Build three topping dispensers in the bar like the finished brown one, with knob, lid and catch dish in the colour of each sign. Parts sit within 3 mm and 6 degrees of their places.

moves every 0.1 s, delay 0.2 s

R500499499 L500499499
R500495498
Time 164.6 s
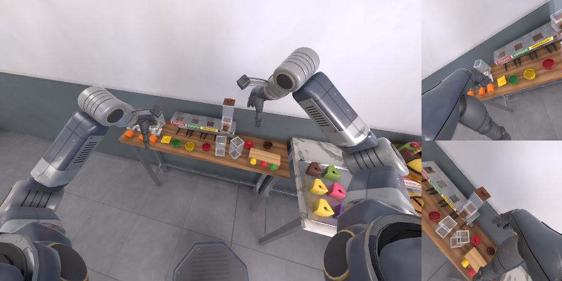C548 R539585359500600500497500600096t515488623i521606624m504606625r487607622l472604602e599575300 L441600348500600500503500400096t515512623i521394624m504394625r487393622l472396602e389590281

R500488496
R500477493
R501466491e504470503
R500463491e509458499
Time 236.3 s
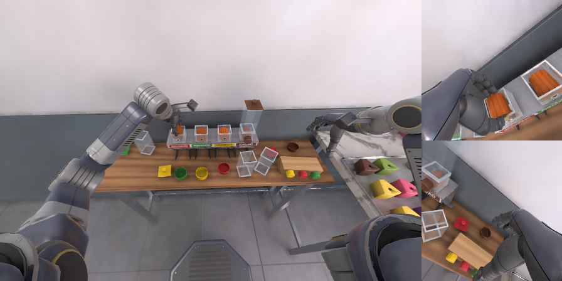C548 R591592332500600500497500600096t515488623i521606624m504606625r487607622l472604602e619587249 L463606362500600498503498400049t515486625i523423625m506423625r490458556l478458551e407592298

L499479490t500499500r500501504l501502504
L500483480r500500503l500501504
L500489467r500500502l501501504
L501495456r500500502e488499492
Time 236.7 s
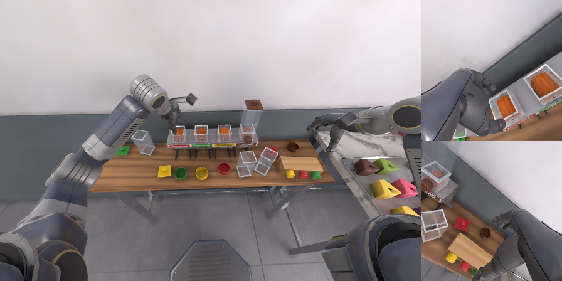C548 R591592332500600500497500600096t515488623i521606624m504606625r487607622l472604602e619587248 L463599360500600498503498400054t515488625i523419625m506418625r490460562l479461556e406588299

L501500449r500500502e479489490
L501503448r500500502e475481489
L501504451r500500502e475475490
L501503456e480470493
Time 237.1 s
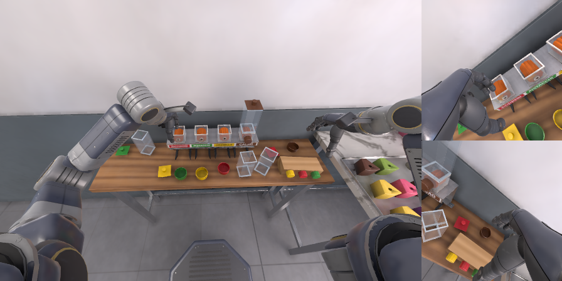C548 R591592332500600500497500600096t515488623i521606624m504606625r487607622l472604602e619587248 L464597341500600499503499400054t515488625i523419625m506418625r490460564l479461559e398585295

L500502465e486473495
L500500476e491478497
L500499488e496487499
hold
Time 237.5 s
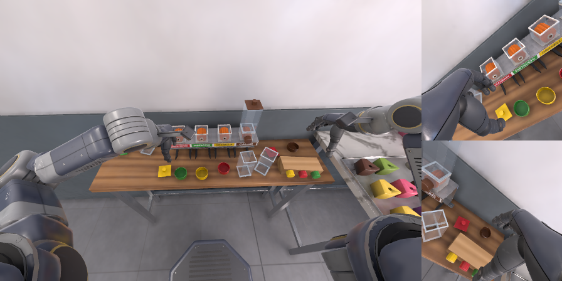C548 R591592332500600500497500600096t515488623i521606624m504606625r487607622l472604602e619587249 L464598324500600499503499400054t515488625i523419625m506418625r490460566l479461559e391574293

L499500499500500500500
hold
B500499500
B500492500
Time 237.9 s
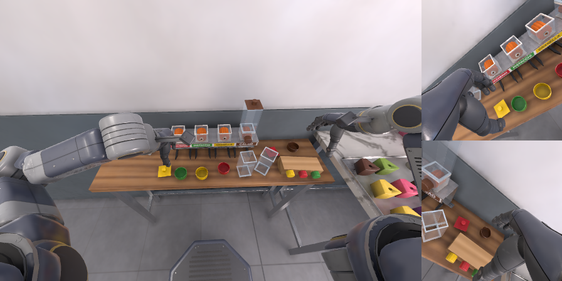C548 R591592332500600500497500600096t515488623i521606624m504606625r487607622l472604602e619587249 L464598322500600498503498400054t515488625i523419625m506418625r490460566l479461559e391572293

B499480499
B499466499
B499455499
B499448498
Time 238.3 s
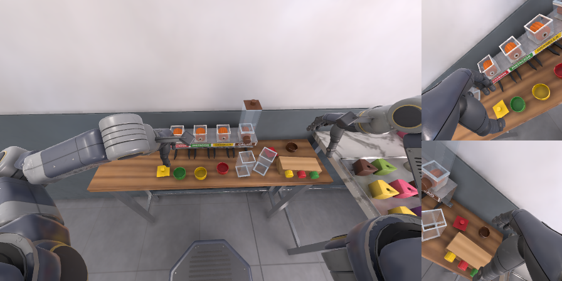C548 R592592332501600500497500600096t515488623i521606624m504606625r487607622l472604602e624587249 L465598322501600498503498400054t515488625i523419625m506418625r490460566l479461559e396573293

B498446498
B498448498
B499454499
B499463499
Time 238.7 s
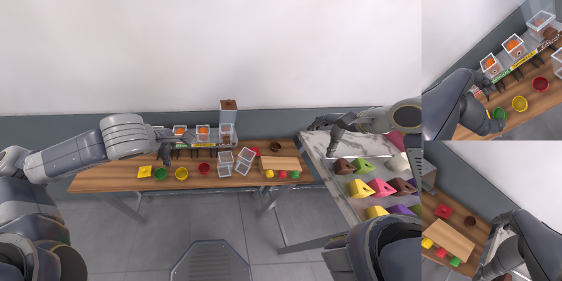C548 R591592332500600500497500600096t515488623i521606624m504606625r487607622l472604602e621587248 L464598322500600498503498400054t515488625i523419625m506418625r490460566l479461559e393572293

B499476499
B500490500
hold
hold
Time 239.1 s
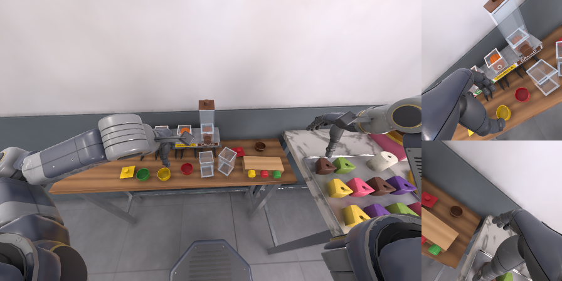C548 R590593332499600500497500600096t515488623i521606624m504606625r487607622l472604602e617586249 L463598322500600498503498400054t515488625i523419625m506418625r490460566l479461559e388573292

L499500499500500500500
L503499499
hold
hold
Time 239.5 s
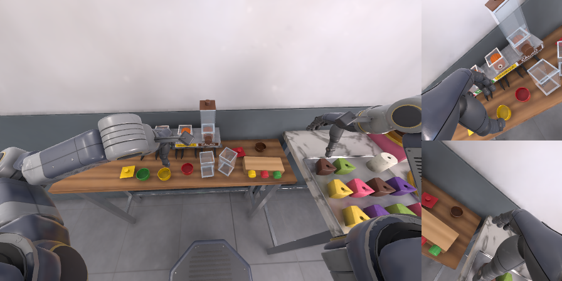C548 R591592332500600500497500600096t515488623i521606624m504606625r487607622l472604602e620587249 L465598322500600498503498400054t515488625i523419625m506418625r490460566l479461559e392572293

hold
hold
hold
R506499493500498499500 L505502498502503502500e503493504
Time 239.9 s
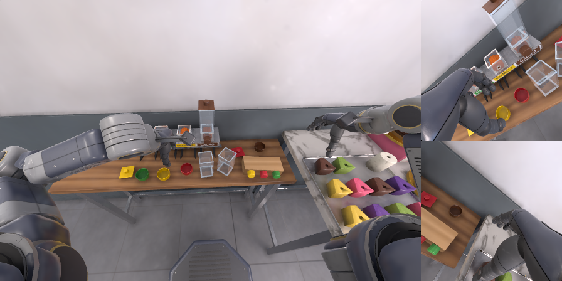C548 R591592332500600500497500600096t515488623i521606624m504606625r487607622l472604602e619587249 L464598322500600498503498400054t515488625i523419625m506418625r490460566l479461559e391572293

R513498486501495498500 L512504497504506505500t500496500i500504500m500504500e508485511
R519498480501490497500 L521507496506509508500t500495500i500505500e514473519
R522497477501486496500 L527511495507511510500t500495500i500505500m500505500e526472526
R523497478502485495500 L531513494507512511500t500500499i501500500m500501500e535479530
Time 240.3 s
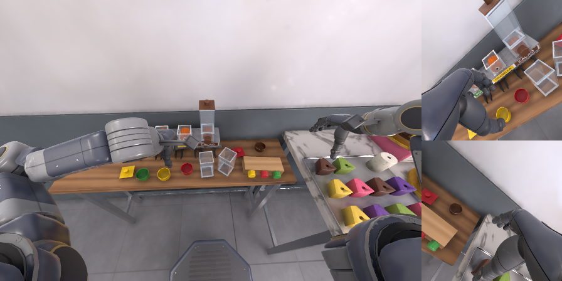C548 R595592328502600501491499600096t515488623i521606624m504606625r487607622l472604602e618588243 L468599322495600502497502400050t515486625i523421625m506420625r490460566l479461559e394565298

R521498479502485495500 L533514494507512511500t500495499i500503500m500502500e543488530
R520498479501484495500e497502491 L533514494508512511500t500498500i500502500m500502500e547492527
R520498478501484495500e497502485 L533514493508513511500t500494500i500504500m500503500r500500499e549495523
R520497478502485495500 L532513493508513511500t500500501i500501500m500501500r500500501e550497519
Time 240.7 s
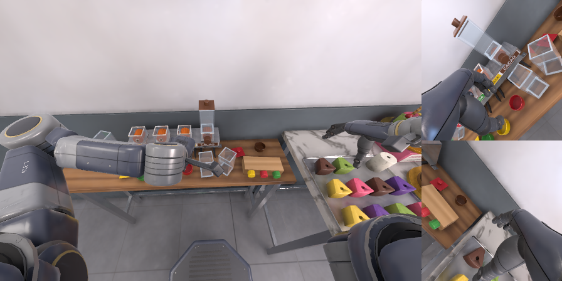C548 R605591319509600504469499595096t515488623i521606624m504606625r487607622l472604602e616590235 L481605320480597516478511403042t515481624i524425625m506424625r490460566l479461559e413559311

R520497478501488496500 L531514493508513511500t500501500r500500501e550497514
R516498482501491497500 L531514494508512511500i500499500e548499511
R512498487501495498500 L531514494508512510500e546499507
R506499493500498499500 L531514494507513511500e545500503
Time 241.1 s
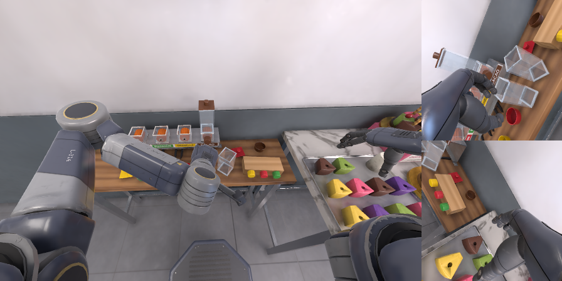C548 R614591310514599508450500587096t515488623i521606624m504606625r487607622l472604602e615591228 L495612318468589533457517411039t515480624i524426625m506425625r490460566l479461559e435558317

L530514494508513511500e544501500
L530514494508513511500e543501497
L530514494508513511500e541501495
L530514494507513511500e540502492
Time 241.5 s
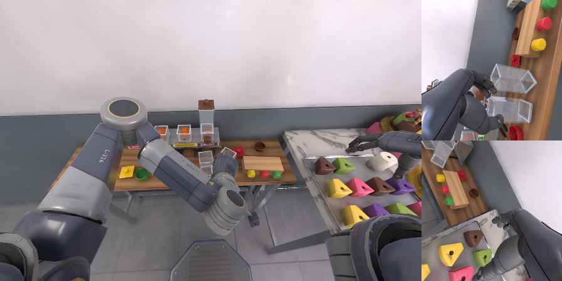C548 R617590308515598509447500585096t515488623i521606624m504606625r487607622l472604602e615590227 L508617317462578550438518424040t515481624i524426625m506425625r490460567l479461559e455558317

L531515494507512510500
L531516494508513510500
L530515494508513511500
L530515495508513511500
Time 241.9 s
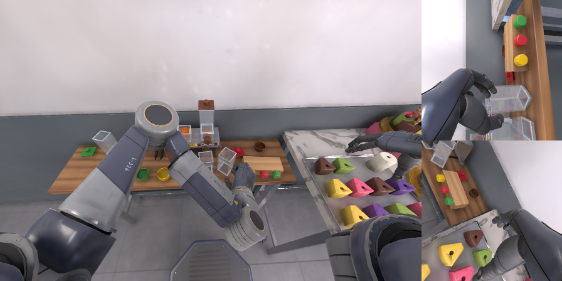C548 R616590308515598509448500585096t515488623i521606624m504606625r487607622l472604602e614590228 L522623315461565565422514439040t515481624i524426625m506425625r490460567l479461559e471560312

L529516495507513511500
L528515496507513511500
L528514496508513510500
L528514496508513510500
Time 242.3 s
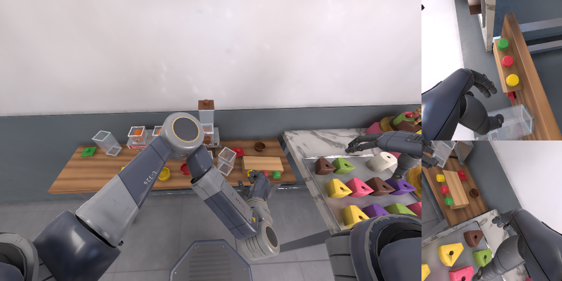C548 R616590308515598509448500585096t515488623i521606624m504606625r487607622l472604602e614590228 L536630314465549580410505457040t515481624i524426625m506425625r490460567l479461559e483563306

L528515497507513511500
L528515496507513511500e514515487
L529515496508513511500e510521488
L529516495508513511500e510521487
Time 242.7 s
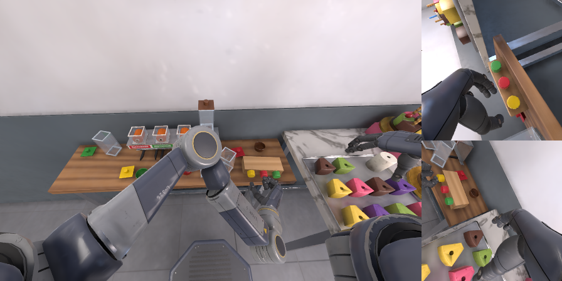C548 R616590308515598509448500585096t515488623i521606624m504606625r487607622l472604602e614590228 L549636313474534591403494475040t515481624i524426625m506425625r490460567l479461559e491568300

L530515495507513510500e509520487
L528514496507513510500e507518488
L524513500507513511500e504516491
L516509505507512510500e498510498
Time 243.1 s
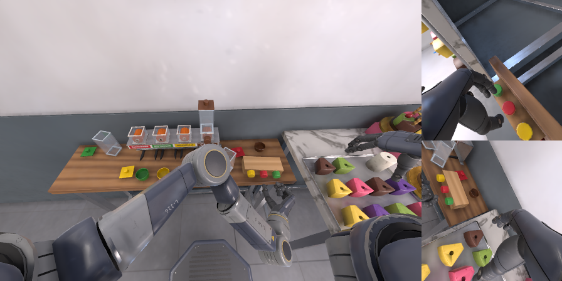C548 R616590308515598509448500585096t515488623i521606624m504606625r487607622l472604602e614590228 L563642312488519597402479492040t515481624i524426625m506425625r490460567l479461559e495577294

L508504509506510508500e495506503
L502501514503506504500e491506507
L500500515501502501500e490505507
L499499510e495502504
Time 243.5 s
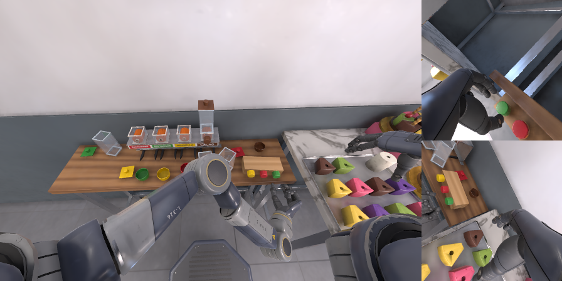C548 R616590308515598509448500585096t515488623i521606624m504606625r487607622l472604602e614590228 L570646315501508600406466504040t515481624i524426625m506425625r490460567l479461559e493580295

hold
hold
hold
hold
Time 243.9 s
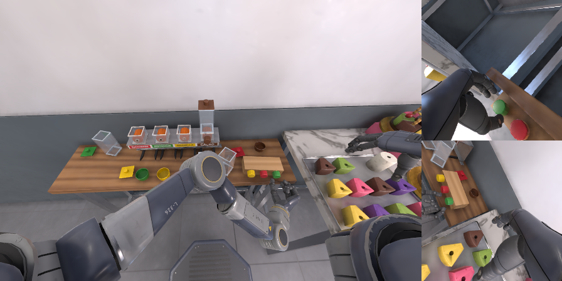C548 R616590308515598509448500585096t515488623i521606624m504606625r487607622l472604602e614590228 L570645318502508600406466505040t515481624i524426625m506425625r490460567l479461559e492580296

hold
R498499499
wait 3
L500499504
L500499509
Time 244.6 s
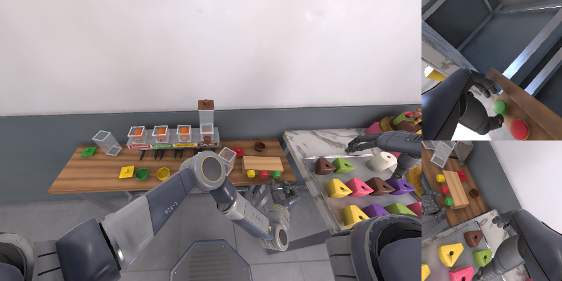C548 R616590308515598509448500585096t515488623i521606624m504606625r487607622l472604602e614590228 L570645318502508600406466505040t515481624i524426625m506425625r490460567l479461559e492580296

L500499512
L500499512
L500499509
L499499505
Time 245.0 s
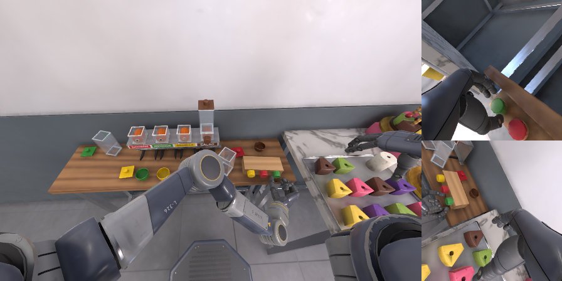C548 R616590308515598509448500585096t515488623i521606624m504606625r487607622l472604602e614590228 L570645322502508600406466505040t515481624i524426625m506425625r490460567l479461559e491580297

L499499502
hold
hold
hold
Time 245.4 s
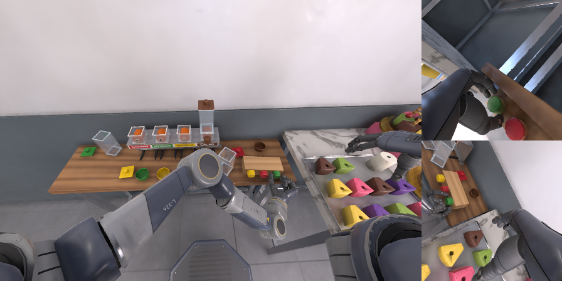C548 R616590308515598509448500585096t515488623i521606624m504606625r487607622l472604602e614590228 L571645325502508600406466505040t515481624i524426625m506425625r490460567l479461559e490580297

Lt500495500i500505500m500504500
L499499500
L499499501i500505500m500504500
L499499501t500496500i500505500m500504500
Li500505500m500504500
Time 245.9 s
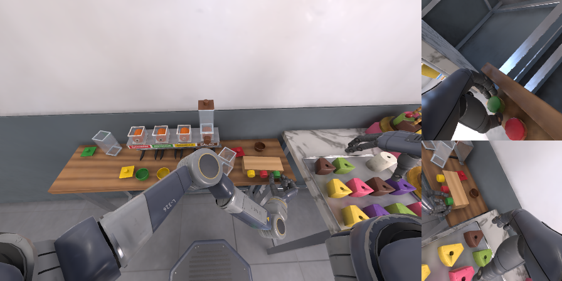C548 R616590308515598509448500585096t515488623i521606624m504606625r487607622l472604602e614590228 L571645325502508600406466505031t515476624i524431625m506429625r490460567l479461559e490580297

L499499500t500496500i500505500m500504500
L499499501t500502500i500501499m500504500
Lm500504500
Lt501489498i499506499m500503499r500500498
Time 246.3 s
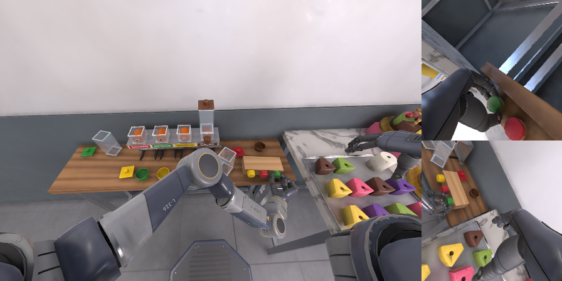C548 R616590308515598509448500585096t515488623i521606624m504606625r487607622l472604602e614590228 L571645326502508600406466505027t515476624i524434626m506434625r490460567l479461559e490580298

L499499497t502478495i498511498m500507497r500500497l500500498
L498499488t502478494i498512497m500508496r500500497l501500497
L498500476i498513496m500509496r500500497e508501493
L498500464r500500497l501499497e511502489
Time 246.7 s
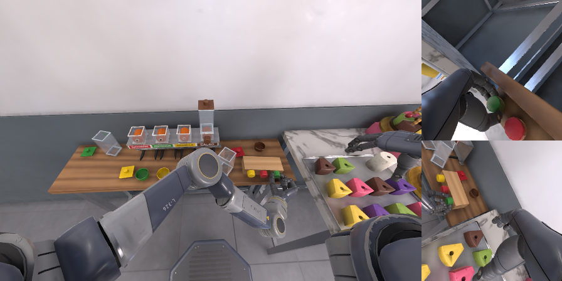C548 R616590308515598509448500585096t515488623i521606624m504606625r487607622l472604602e614590228 L570645324502508600406466505024t515474624i524435626m506435625r490460564l479461557e490580297

L498500457m500509497r500500497e512505487
L495498461t501480494r500500497l500500498e510504489
L490493471r500500497l500500498
R498499500 L480482485500499500500
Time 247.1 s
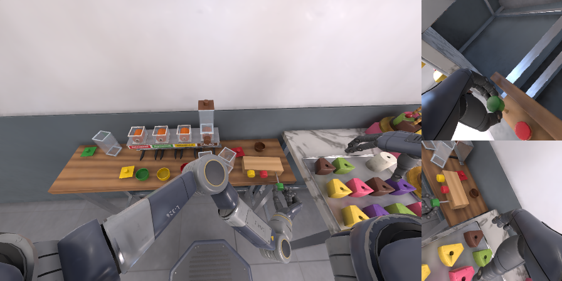C548 R616590308515598509448500585096t515488623i521606624m504606625r487607622l472604602e614590228 L569645308502508600406466505024t515474624i524435626m506435625r490460560l479460554e494581293

L469472497
L461467504500499500500t502479494i498514496r500499498l500499499e478477526
L458468507t502476493i498515496m500511496e476475525
L455470508500498500500t502473491i498516495m499512495l500499499e473477523
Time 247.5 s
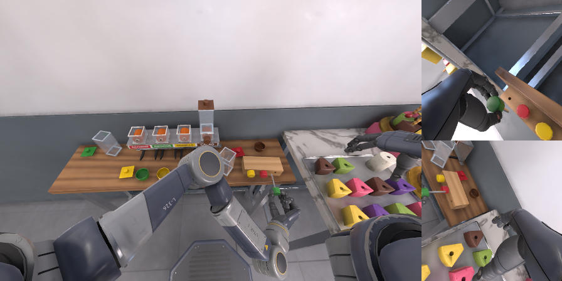C548 R616590308515598509448500585096t515488623i521606624m504606625r487607622l472604602e614590228 L557635305502509600406466505024t515474624i524435626m506435625r491460558l479460553e488575301

L453473508t503472490i498517494r499499499l500499499e470479521
L452476508e469480518
L451478509501498500500m500512495r499498499l500499499e466482517
L450479510e464480515
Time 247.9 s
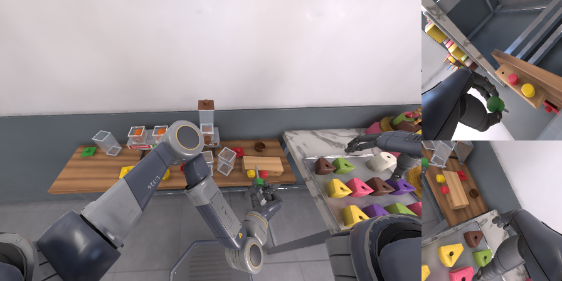C548 R616590308515598509448500585096t515488623i521606624m504606625r487607622l472604602e614590228 L538624308501510600406466504023t514473624i525436626m505435625r490459557l478459551e475565310

L450481510e462479513
L449484511
L448488512500498500500e446490508
L447492512e431502504
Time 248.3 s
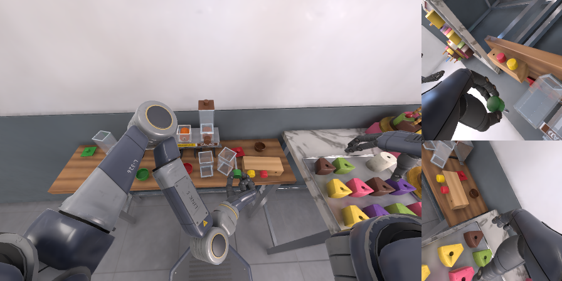C548 R616590308515598509448500585096t515488623i521606624m504606625r487607622l472604602e614590228 L516616313499509600406466503023t514473624i525436626m506435625r490458556l478458551e458556316

L447495511t503475492i497515495m500510496e422504497
L448497511500499500500t503480494i497512496m500508497e420502486
L449499512e418497475
L451498512e424490465
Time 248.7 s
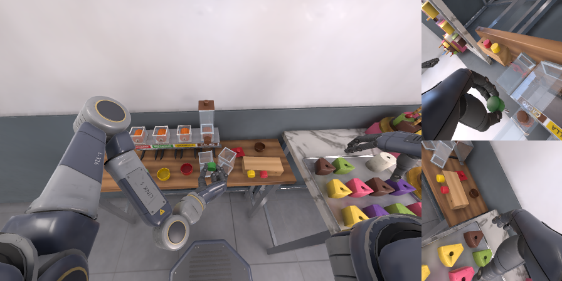C548 R616590308515598509448500585096t515488623i521606624m504606625r487607622l472604602e615590228 L494613319498510599406466501023t515474624i525436626m506435625r490457556l478458551e426556315

L453499511500499500500i498513496e429486457
L454501509500498500500e427494443
L456502506e430501429
L455503504e443500421
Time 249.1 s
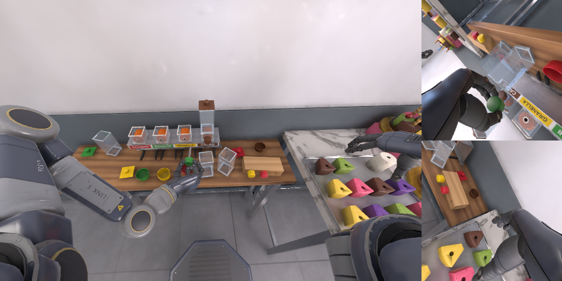C548 R616590308515599509448500585096t515488623i521606624m504606625r487607622l472604602e615591228 L474613324496510599406466500023t515474624i524435626m506435625r490457556l478458551e392553296

L452505502500499500500e455496415
L451507502e471495420
L459507506500499500500e483499436
L471506512e492507457
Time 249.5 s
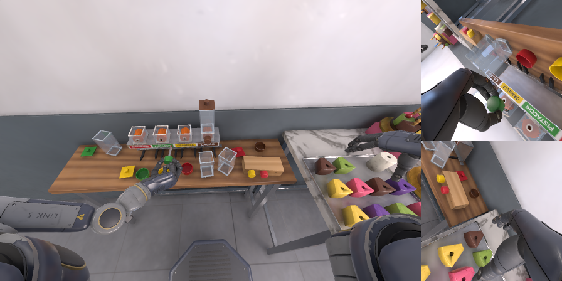C548 R616590308515598509448500585096t515488623i521606624m504606625r487607622l472604602e615590228 L454615326495510599406466499023t515474624i524435626m506435625r490457556l478458551e372552262

L485503517e497513478
L495500516e498513490
L500499508e499508497
L500499501e500502500
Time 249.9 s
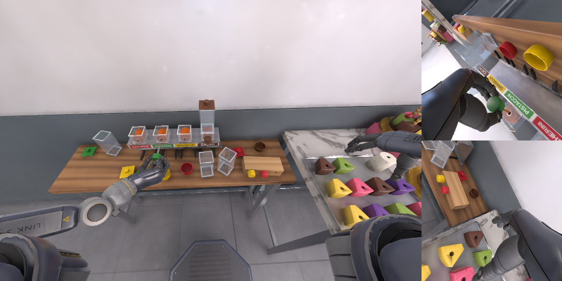C548 R616590308515598509448500585096t515488623i521606624m504606625r487607622l472604602e615590228 L446617332495510599406466498023t515474624i524435626m506435625r490457556l478458551e370556249

Lt502480494i497514495m500507497e500499501
hold
hold
R500499499
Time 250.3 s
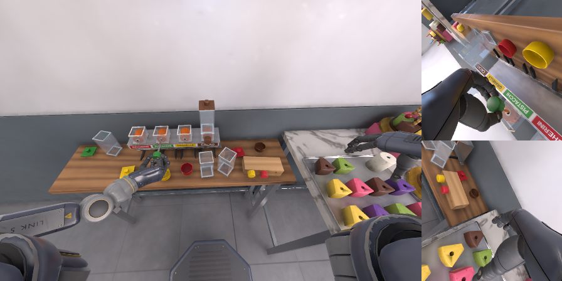C548 R616590308515598509448500585096t515488623i521606624m504606625r487607622l472604602e615590228 L446617333495510599406466498023t515474624i524435626m506435625r490457556l478458551e370556249

hold
L500498500
L502497501500499501500
L502497503
L501498504
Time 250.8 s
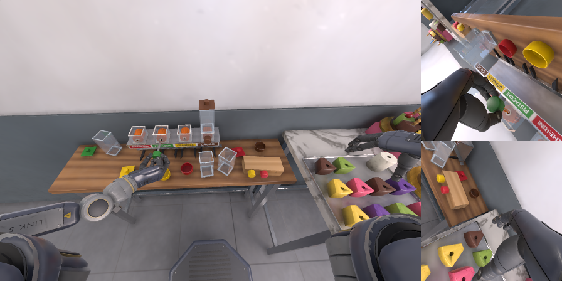C548 R616590308515598509448500585096t515488623i521606624m504606625r487607622l472604602e615590228 L446616333494510599406466498023t515474624i523435626m506435625r490457556l478458551e370555251

L499499504
L499500504
L499500505m500506498
L500500506
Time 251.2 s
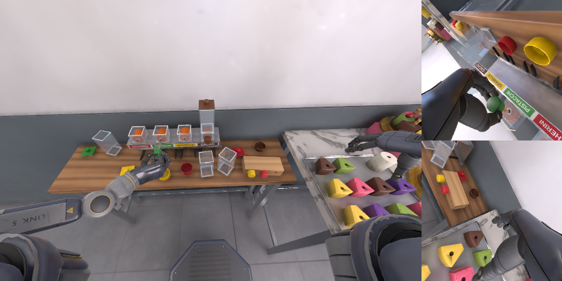C548 R616590308515598509448500585096t515488623i521606624m504606625r487607622l472604602e615590228 L446616335494510599406465497023t515474624i523435626m506435625r490457556l478458551e370555253

L500500504
hold
hold
hold
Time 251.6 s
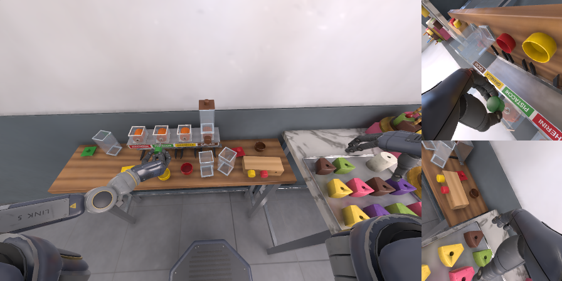C548 R616590308515598509448500585096t515488623i521606624m504606625r487607622l472604602e615590228 L446616338494510599406465498023t515474624i523435626m506435625r490457556l478458551e370556254

hold
L499500505
L499500511
L499500516499500499500
L499500519
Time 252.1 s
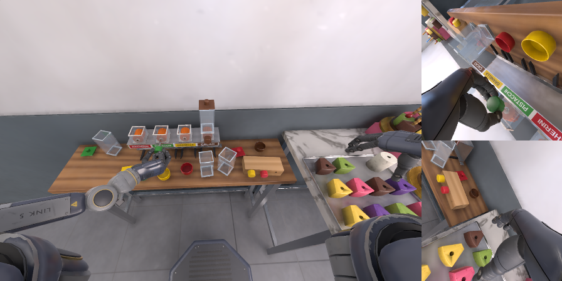C548 R616590308515598509448500585096t515488623i521606624m504606625r487607622l472604602e615590228 L446616340494510599406465497023t515474624i523435626m506435625r490457556l478458551e371556256

L499499518500500500500
L499499516
L499499512
L499500508
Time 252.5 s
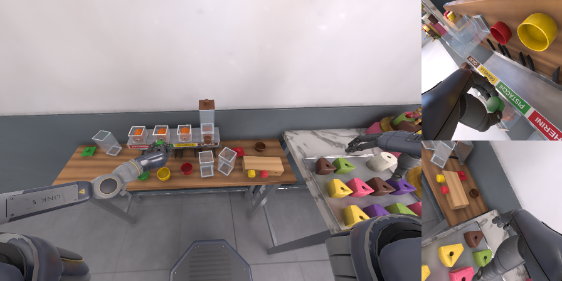C548 R616590308515598509448500585096t515488623i521606624m504606625r487607622l472604602e615590228 L446616348494511599406466498023t515474624i523435626m506435625r490457556l478458551e372556261

L499500505
L500499503
hold
Lt501477493i498515495m500507498
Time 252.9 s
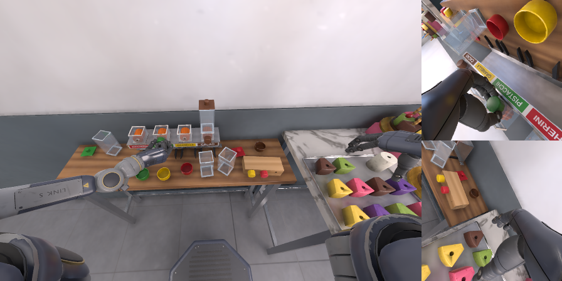C548 R616590308515598509448500585096t515488623i521606624m504606625r487607622l472604602e615590228 L446616351494511599406466498023t515474624i523435625m506435625r490457556l478458551e372557263

Lt502475491i498517494m500509497
Lt502472490i498518493m500510496
Lt502479494i498514496m500508498
Lt501493499i499504499m500503499
